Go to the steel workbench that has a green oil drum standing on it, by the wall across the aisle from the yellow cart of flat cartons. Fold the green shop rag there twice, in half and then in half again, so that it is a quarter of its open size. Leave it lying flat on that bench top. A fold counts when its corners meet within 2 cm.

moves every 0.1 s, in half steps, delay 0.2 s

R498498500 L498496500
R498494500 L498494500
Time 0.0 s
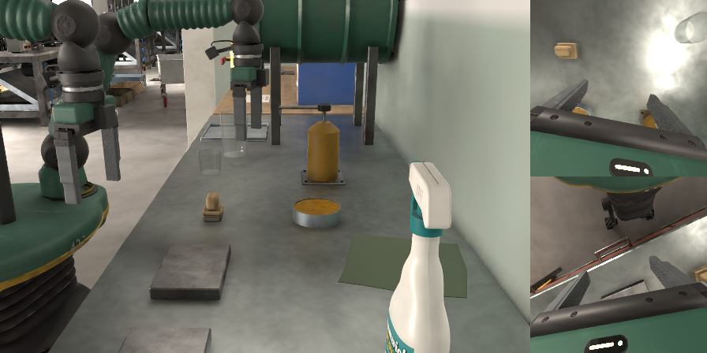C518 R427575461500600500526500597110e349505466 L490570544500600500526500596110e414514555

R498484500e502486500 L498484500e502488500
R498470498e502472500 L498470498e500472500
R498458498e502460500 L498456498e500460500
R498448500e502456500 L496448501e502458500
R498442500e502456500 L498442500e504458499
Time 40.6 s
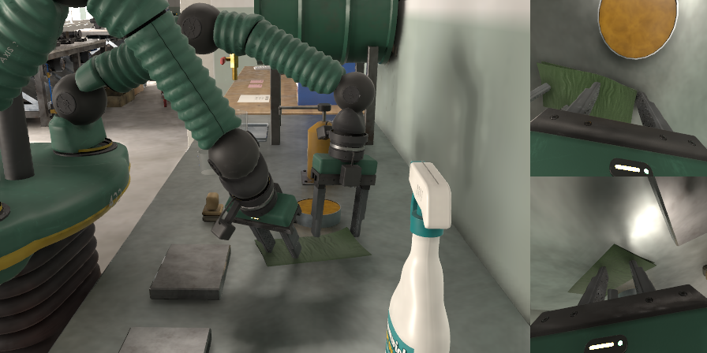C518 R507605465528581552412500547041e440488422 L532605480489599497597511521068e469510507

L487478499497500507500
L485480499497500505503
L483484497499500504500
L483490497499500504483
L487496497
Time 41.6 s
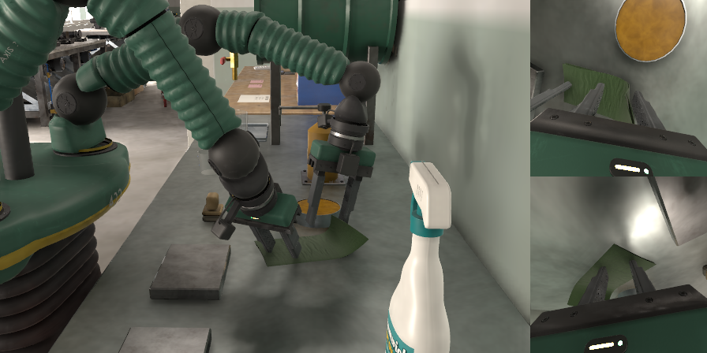C518 R507605465528581552412500547041e440488422 L528599480480598495596521520054e470511508

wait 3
L504502501502500491480
L511506502503500485460
L513506501504500481500
L513504501505500483500
L508500500501500487500
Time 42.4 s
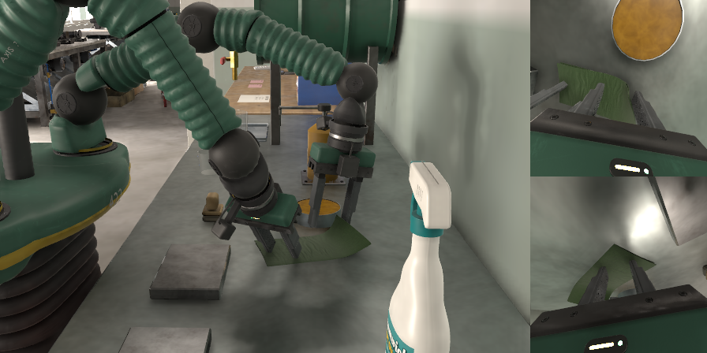C518 R507605465528581552412500547041e440488422 L529601480485599497597515521054e469509507

L502498502
hold
L498498500500500500482
hold
hold
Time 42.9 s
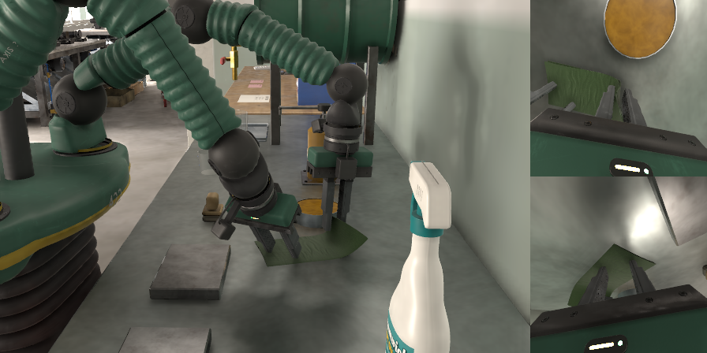C518 R507605465528581552412500547041e440488422 L531602480494600498598507521014e467505507

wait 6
L500498500
hold
hold
hold
hold
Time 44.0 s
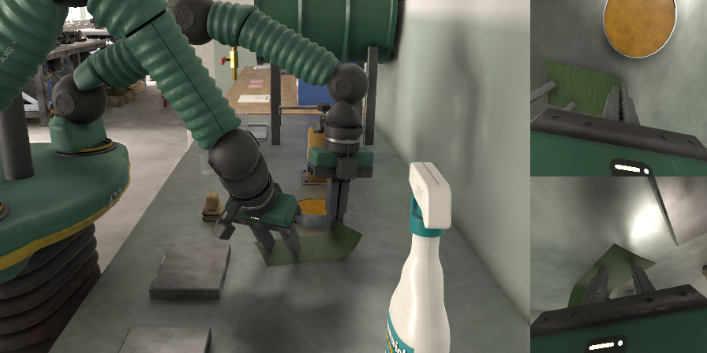C518 R507605465528581552412500547041e440488422 L532602480494600498598507521003e467506507

hold
L496490501494502491500
L494482501488504482500
L488474502482508475500
L484470503482510473500
L482468502484510471500
L478468501483510469500
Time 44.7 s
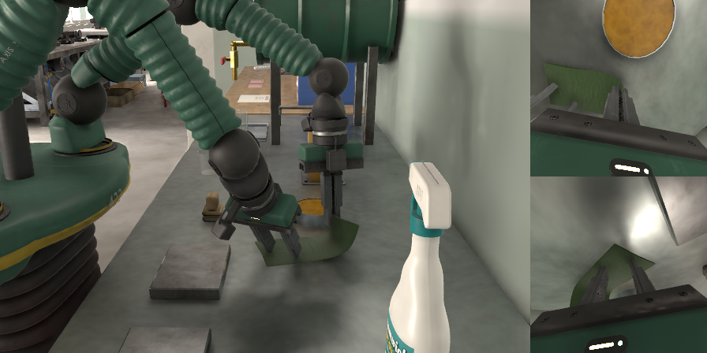C518 R507605465528581552412500547041e440488422 L530598480507599489598495517003e462497511

L471468500485512466500
L465470499485510466500
R498498500500500500497 L460476496487508466500
L458480495489506466500
L456486493493504467500
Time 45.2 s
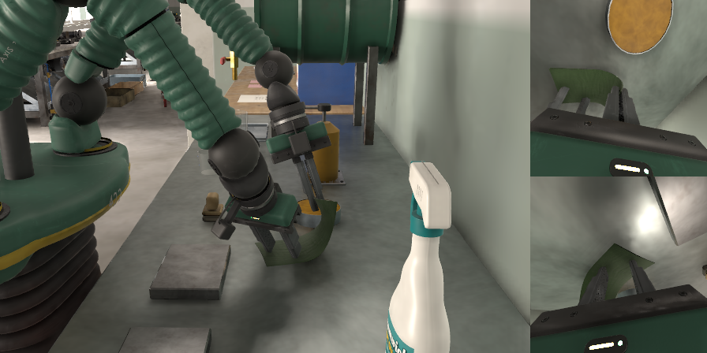C518 R507605465528581552412500547041e441488422 L524591480533591474594469510003e446481521

L456492493496500470500
L457498491497498476500
L461502490500498482500
R500500500500500500503 L476502493502498489500
L491500498
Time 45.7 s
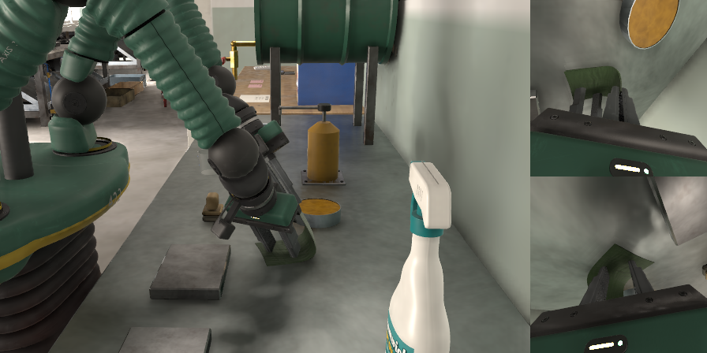C518 R507605465528581552412500547038e441488422 L513589478555578469583445511004e435475525

hold
R498500500
hold
hold
hold
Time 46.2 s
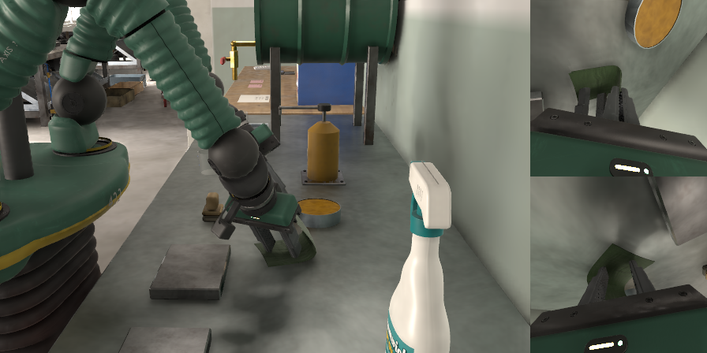C518 R507605465528581552412500547041e440488422 L511590478558576470581443511004e433474522

L498496500498500498500e504504511
Le508504519
Le510506520
L498498500502500500500e509504512
L498500498510492500500e496500472
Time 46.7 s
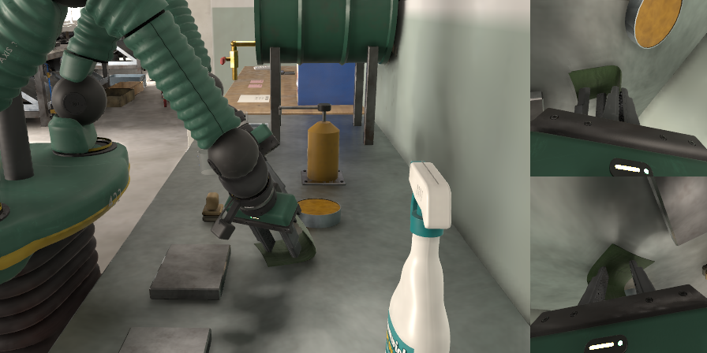C518 R507605465528581552412500547041e440488422 L511590478558576470581442512004e434474524

L495500497520482500500e482496434
R498498498500500500497 L492498493524476499500
L489500496526474499500
R494492493 L487504497524474499500e497508437
R491484486 L481510498520478500500
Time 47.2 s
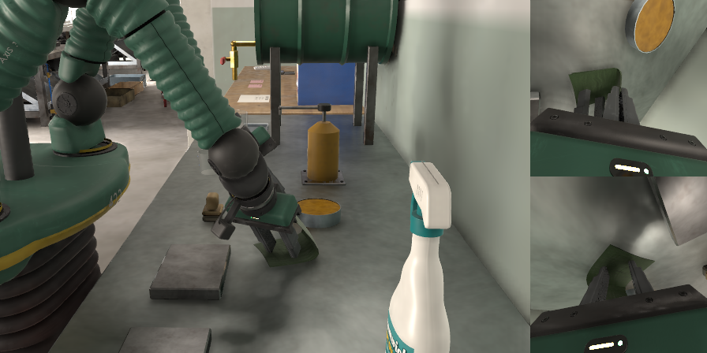C518 R507605465528581552412500547038e440488422 L510590477561578488579440514004e432474516

R480474465 L479514496514486497500
R468468443 L475518497
R460462429500500500503 L475522497501498496500
R458456425 L476526495501500496500
R461450431 L479528496501500496500
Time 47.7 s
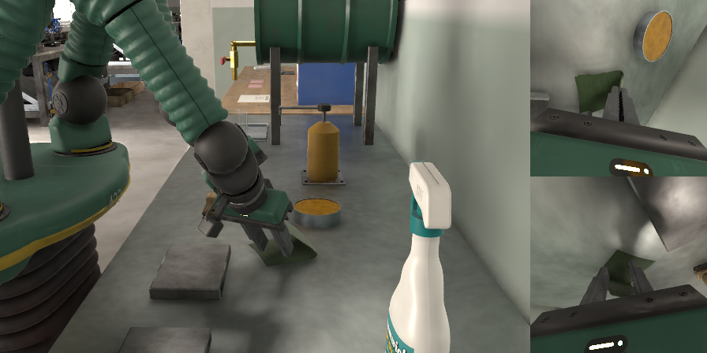C518 R502600456528581552412500547038e436484420 L506594476563578506576437516004e432476505

R467450441 L483526497501500496500
R475458458 L490520500501500496500
R484466475 L494512499
R491480488 L496506501
hold
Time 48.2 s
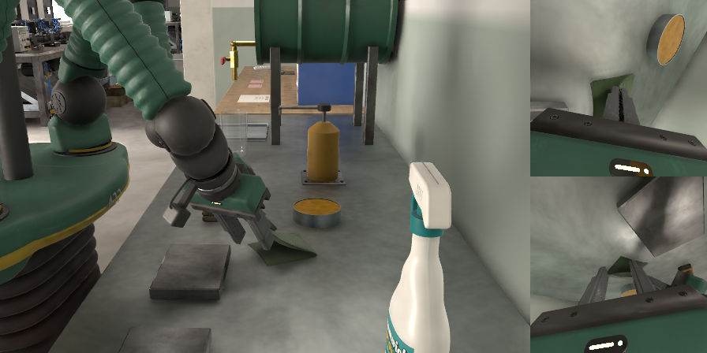C518 R494589441528581552412500547041e423477418 L502601475566575507574434516004e436480500

R498496500
hold
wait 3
R501498504
hold
hold
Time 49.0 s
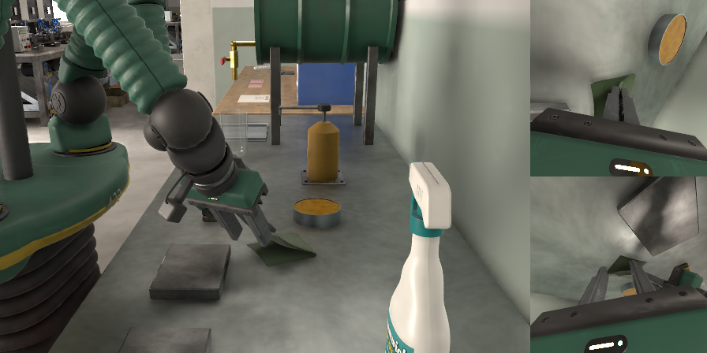C518 R494587440528581552412500547041e422476418 L502602475566575507573434515004e437480499

hold
L498500502498500500510
hold
hold
hold
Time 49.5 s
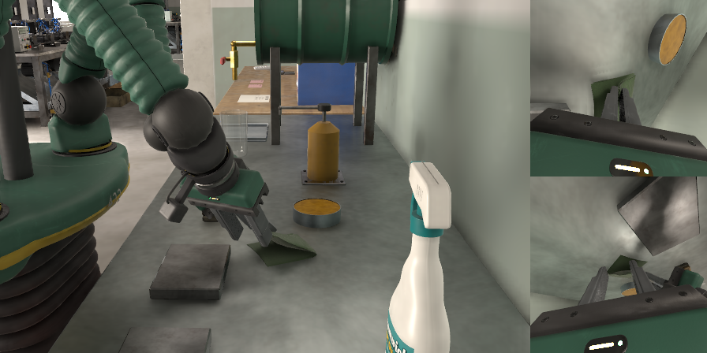C518 R494588440528581552412500547041e422476418 L501602475566575506573434516013e437480499

L494496499500500500504
L483494495
L472494492500500502504
L465494487e493496504
L460494486499500504500e494494509
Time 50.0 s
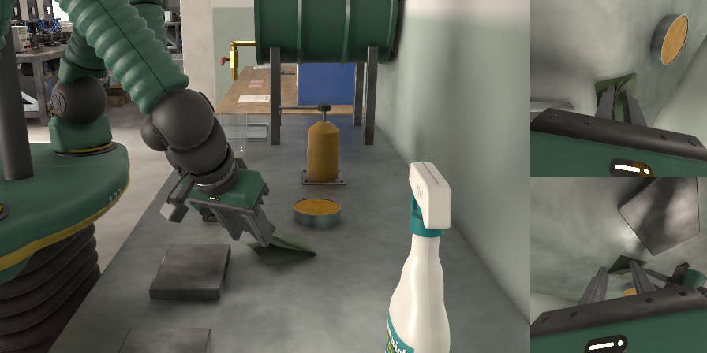C518 R494588440528581552412500547041e422476418 L500602475566575506574434516022e436480499

L463490487498500509500
L463484489497500513508
L467478499495500517500
L471470510494500522510
L475460526491502526500
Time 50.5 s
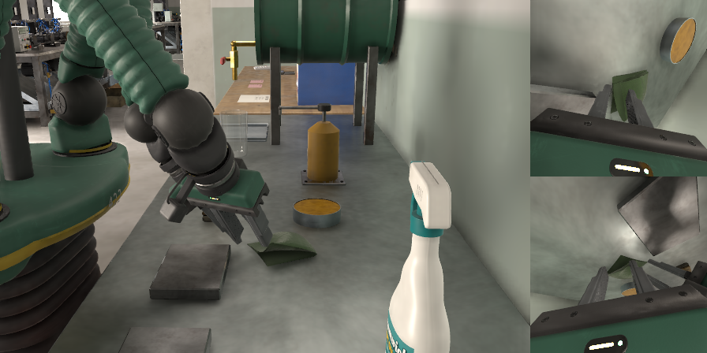C518 R494588440528581552412500547041e422476418 L490599471560580505578440517030e432478501

L478458531488502531510
L487468525489502525500e480484561
L493480516493502516500e508496556
L494494518499502515500e533506559
L493494516499502513500e549514576
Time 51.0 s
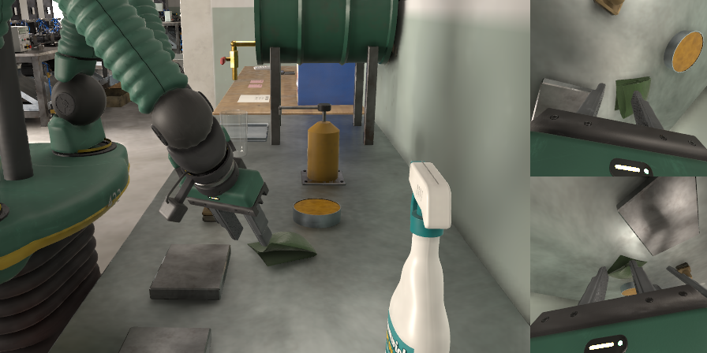C518 R494587440528581552412500547041e422476418 L485591476542591498589459519050e422471515

L497482513494500509500e553522597
L499478513494500509500e554530603
L499478513494500509500e556544603
L496476519495500513500e571574626
L495470526493500516500e589620649
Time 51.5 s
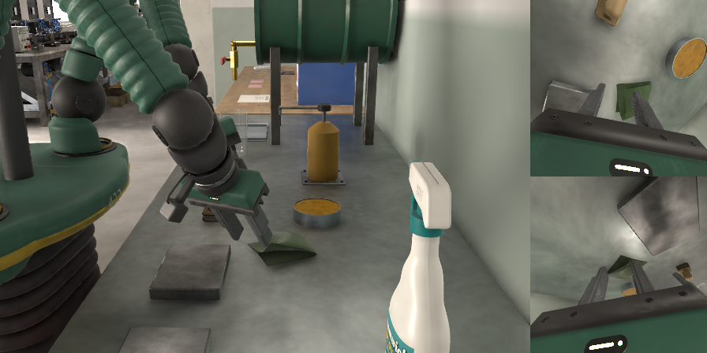C518 R494588440528581552412500547041e422476418 L484588480531595494594470519050e435477541

L498470529495500513500e583634632
L499480527e549596578
L499488515e523548534
L495494503e508516511
L495496497500500500500e502504502
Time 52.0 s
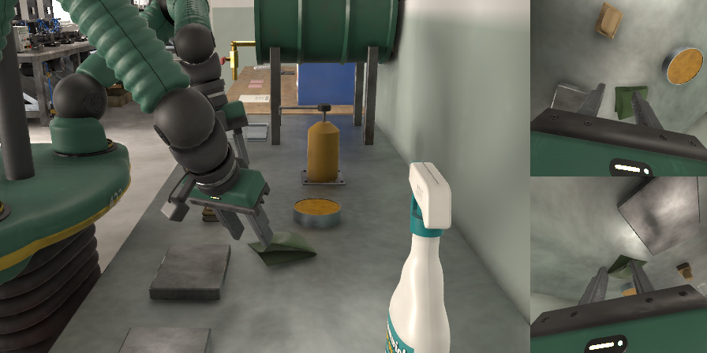C518 R494588441528581552412500547041e422476418 L484582486523597490596479520050e449499566

hold
hold
R505498513498504502500
R514500530496510503496
R527502552491518506500
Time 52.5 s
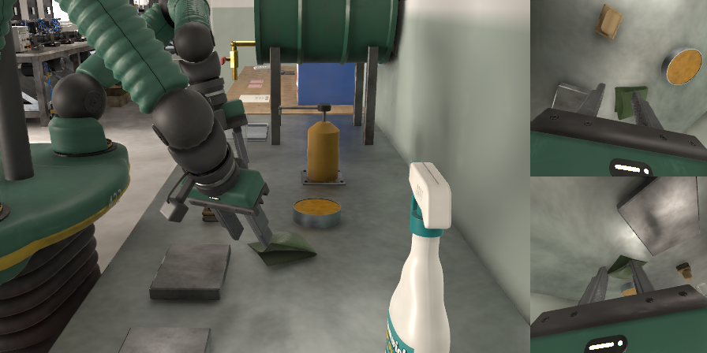C518 R494588441528581552412500547041e422476418 L484582486523597490596479520050e450501567

R537502568488524509500
R541504577488528509500
R541508577488530509497
R538516576486530509500
R538520574488528509500
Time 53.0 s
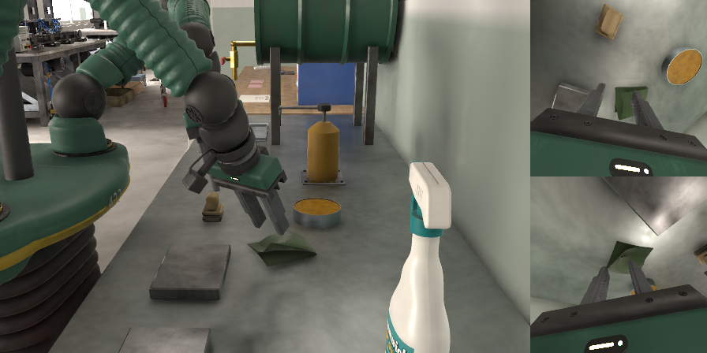C518 R503589456530587539422499563034e424476427 L484582486523597490596479520050e450501567

R529524561493520506500
R519528543496510503500
R506532517e525518511
R494532501e522512495 L497498496
R489530494e514508491
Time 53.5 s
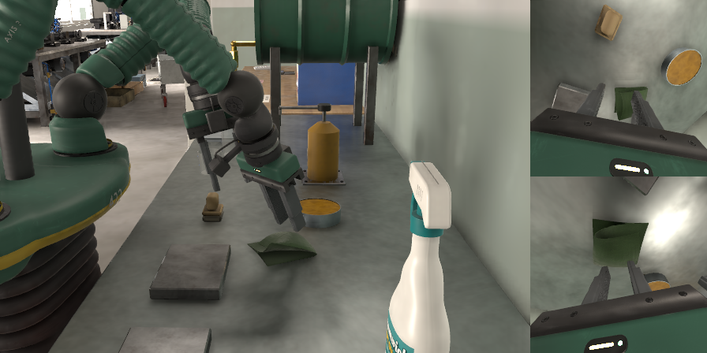C518 R511596472530592526434500575034e431482443 L484582487523597490596479520050e450501567

R487526495e513508493
R485522497e509506494
R487516497e507504494
R489512498e505504497
R489512498e508504498
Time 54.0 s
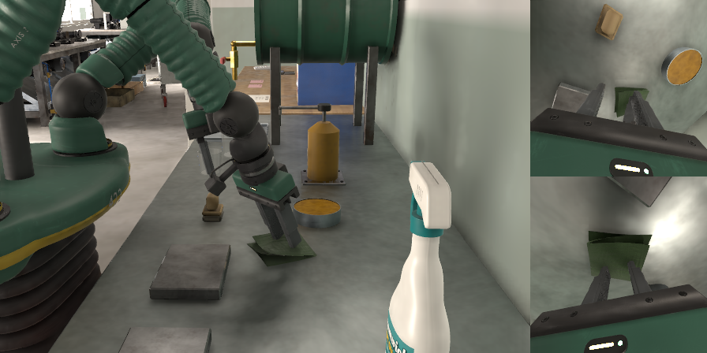C518 R509604471531591527434500575034e434485441 L484582486523597490596479520050e450501567

Re506506499
R493508497
R493502497
R493490497500500502504
R494472493500498502500
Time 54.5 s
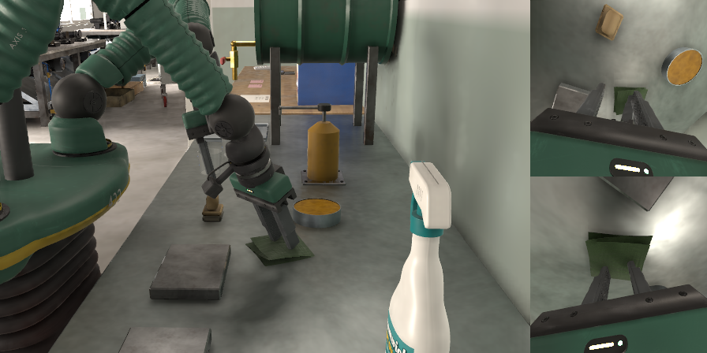C518 R508604471532591527434500575034e434485441 L484582486523597490596479520050e450501567

R494452483502494500506
R492438461504488497500
R487438439504484497506
R486446423503484495500
R486458415503484495500
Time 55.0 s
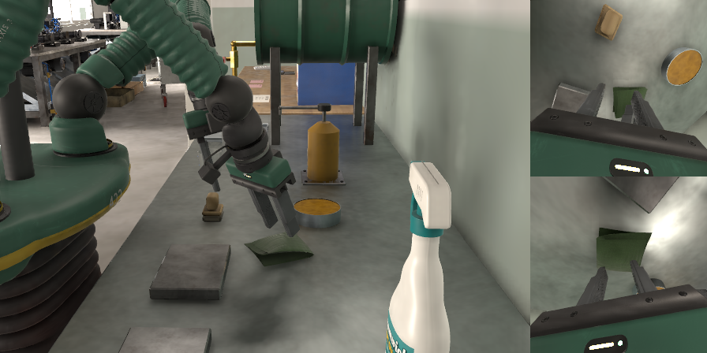C518 R507594466530590530430500571050e429481438 L484582486523597490596479520050e450501567

R486468413504486497500
R485476419504488499500e491492457
R487484437502492500500
R491490459
R494494483
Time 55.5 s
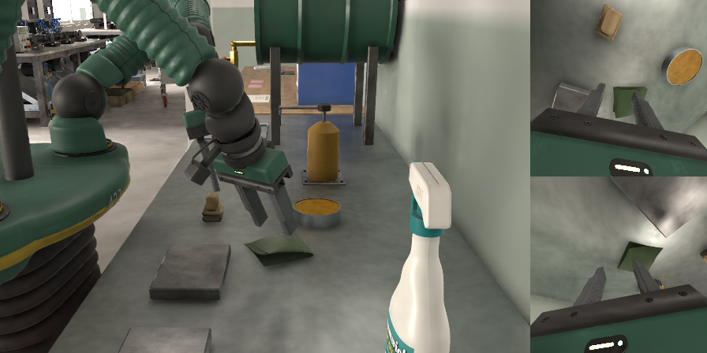C518 R503585445529588536422500562050e423476426 L484582486523597490596479520050e450501567

R497496495
hold
hold
hold
hold
hold
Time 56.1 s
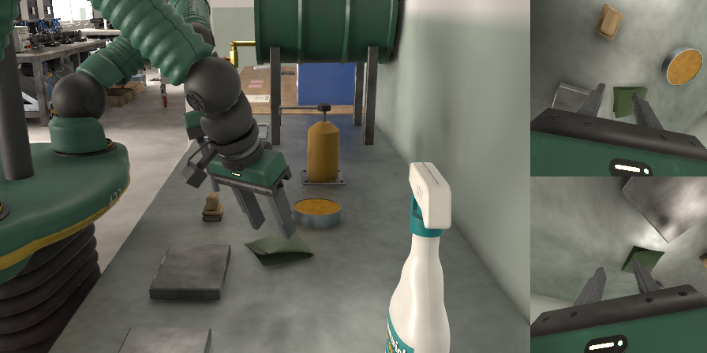C518 R503585441529589537421500562050e422475424 L484582486523597490596479520050e450501567

R498498498
R497498496
hold
R498498498
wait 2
R502500508500492500500
R504502520496482501500
R507506531492466500500
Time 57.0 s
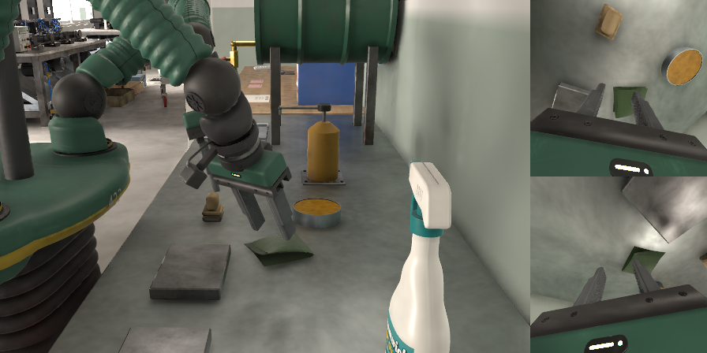C518 R503585441529589537421500562050e422475424 L484582486523597490596479520050e450501567

R511508541490454500500
R511512545488446502500
R511514543486442503500
R511518543486440503500e551538538
R509520541488442501500e548542553
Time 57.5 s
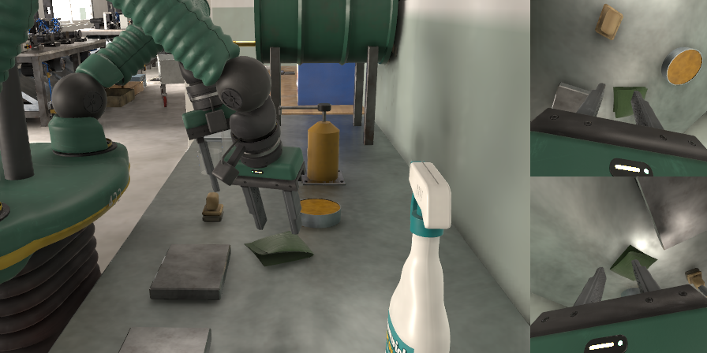C518 R505587449515591537406502533050e430480426 L484582486523597490596479520050e450501567

R506524540488444501500e543544558
R505528534490450500500e540546555
R505528523492464502500e530538545
R501526516496480501500e522530534
R499526506498490498500e512522526
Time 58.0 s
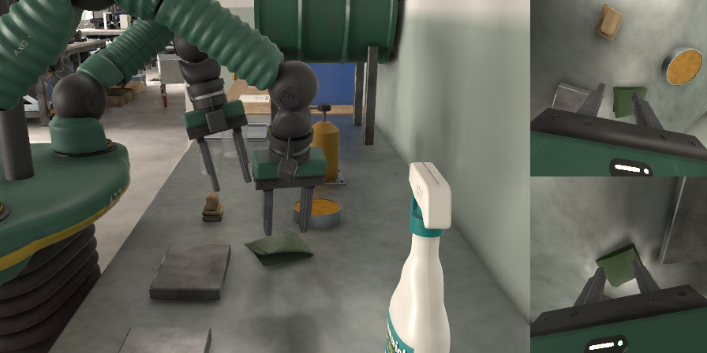C518 R508595460494596529402501479050e443492441 L484582486523597490596479520050e450501567

R494528501e509518523
R493528497
R493524497
R494520499
R494512499
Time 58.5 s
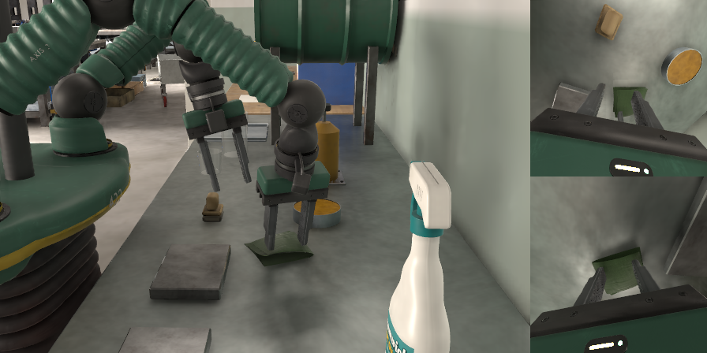C518 R508602462492596527404500472050e445496445 L484582486523597490596479520050e450501567

R496508499
R498504498
hold
R497500496
hold
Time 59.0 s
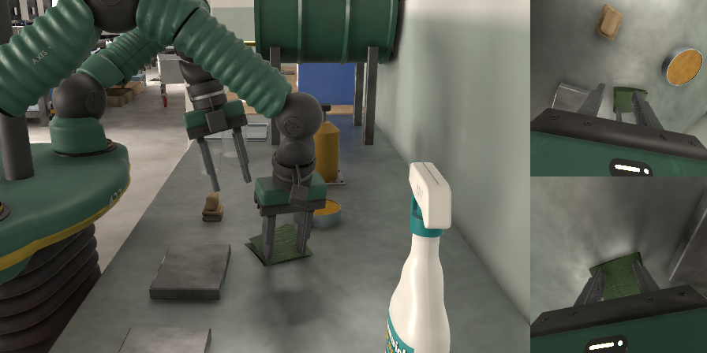C518 R507606462493596527404501472050e446497445 L484582486523597490596479520050e450501567

R498498498
R498490498
R498480498500502500503
R499460494502508500500
R499442486504514501505
R503428465506522501500
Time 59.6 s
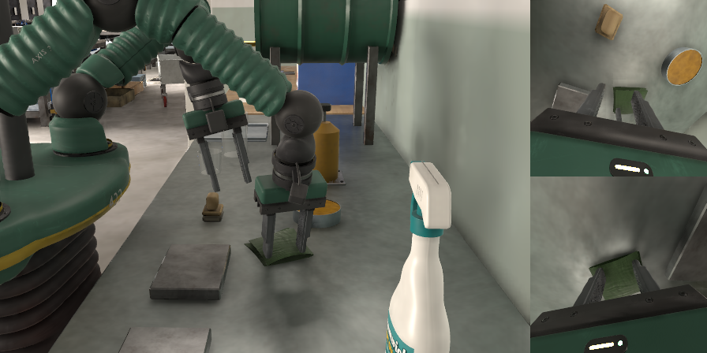C518 R507604462493596527404500473053e445496445 L484582486523597490596479520050e450501567

R508424441508528500500
R511432424509530502500
R512446420507526503500
R511464436504516501500
R505480458502506500503
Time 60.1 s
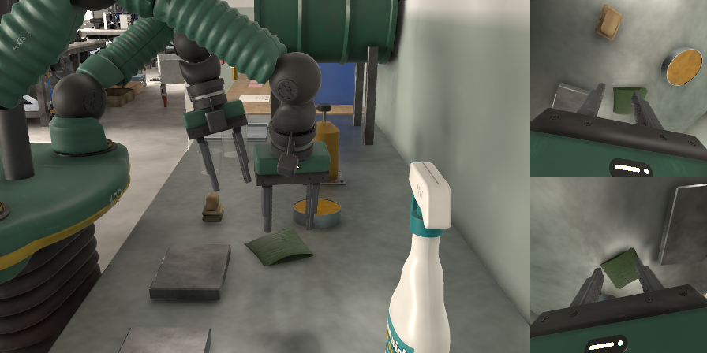C518 R509588451498594533400501493058e440489439 L484582486523597490596479520050e450501567

R502490481
R499496494
hold
hold
hold
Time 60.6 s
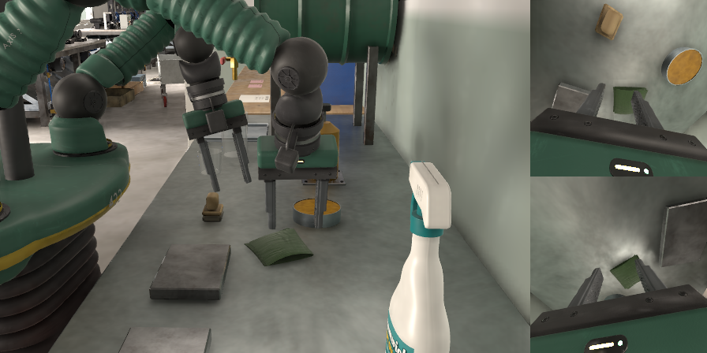C518 R511583442500594535400500500061e440488435 L484582486523597490596479520050e450501567

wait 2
L507500492500492500505
L518502486498484502513
L528506476497472507500
L535512470498462509509
L538514467496454509500
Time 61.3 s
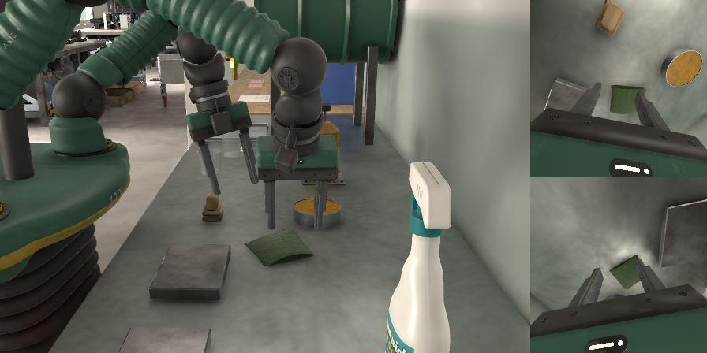C518 R511583442500594534400500500061e440488435 L486583484522597491594481528063e451501565

L538516467496450509509
L539518469496448509500
L537520470496448511507
L535522470494450511500
L535526472494452509500
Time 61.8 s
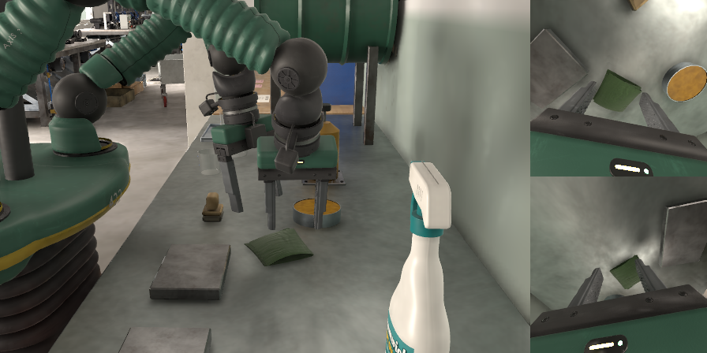C518 R511583442500594535400501500061e440488435 L497588476515599497575491565087e460502552

L530532475495454507500
L525538481497458507500
L516536487497470505500
L509532492498484502500
L502528498498494500500
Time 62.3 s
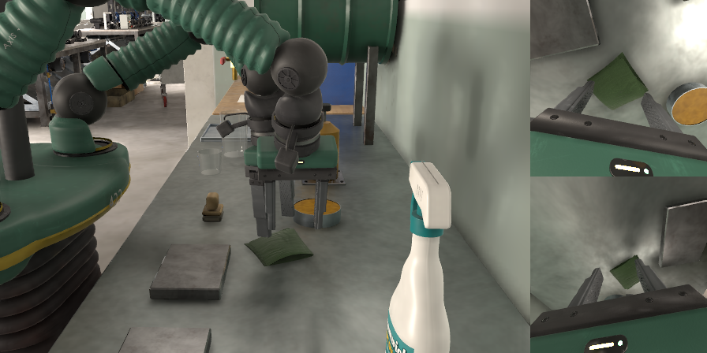C518 R511583442500594535400500500061e440488435 L505598470507600498541499591088e469509540

L498526500
L498522500
L498518500
L498514498
L498510498
